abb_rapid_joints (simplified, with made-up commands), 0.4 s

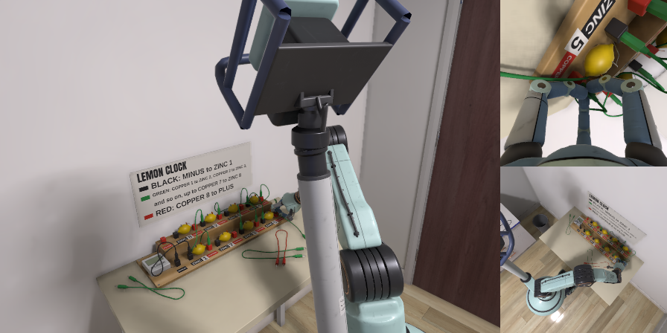R joints 40 37 99 97 42 -132, 558 -298 40, 76 15 -63, 61 15 78, 3, tips 0 -3 125, 11 7 133, -11 7 133. Torso joints 195. Base. Camera -300 563 697, 72 -60 -34, -65 -76 -4
MoveAbsJ [39.8,37.1,98.9,96.6,42.1,-132.2], v10, fine, tool0;
g_MoveTo 3.0;
Set_thumb [0.0,-2.6,124.6];
Set_index [10.9,7.1,132.7];
Set_middle [-10.8,7.0,132.9];
Set_torso [195.0];
Set_base [0.0,0.0,0.0];

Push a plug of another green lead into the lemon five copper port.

MoveAbsJ [39.8,36.1,98.9,94.8,41.7,-130.1], v20, fine, tool0;
g_MoveTo 30.8;
Set_thumb [0.0,-22.7,133.2];
Set_index [20.5,12.0,132.4];
Set_middle [-20.7,12.0,132.6];
